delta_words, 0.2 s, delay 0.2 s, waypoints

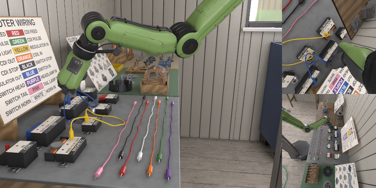R -211 216 791, -30 62 73, -42 60 -68, 0, tips 16 41 126, 17 51 126, 6 44 69, -10 40 61. Base. Camera 358, 0 28 96, 100 0 0

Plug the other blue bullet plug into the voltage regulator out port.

R right 24 up 55 away 17 tipaway 10 ccw 13t501521492i502481492m500500495r500501497 B500500501
